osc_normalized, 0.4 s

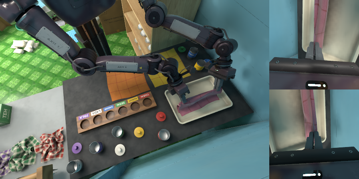R 607 87 87, 61 0 -79, 74 -34 58, 3. L 687 263 87, 47 -35 -81, -74 34 -58, 3. Base. Camera 621 -205 693, -36 23 -91, 68 73 -8

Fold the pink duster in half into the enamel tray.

[-0.110, 0.049, -0.118, -0.011, -0.039, 0.005, 1.00, -0.109, 0.050, -0.119, -0.013, -0.037, 0.002, 1.00, 0.000, 0.000, 0.000]
